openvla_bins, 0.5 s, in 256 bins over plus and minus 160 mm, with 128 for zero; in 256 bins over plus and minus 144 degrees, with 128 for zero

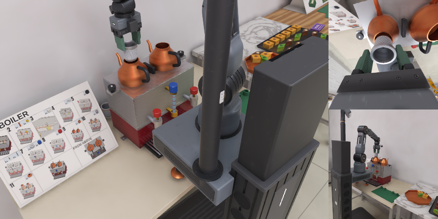R -128 -239 1020, 5 77 64, 74 -46 50, 58. Base. Camera 1604, -5 -77 -63

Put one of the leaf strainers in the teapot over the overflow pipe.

129 144 142 128 128 128 130 128 128 128
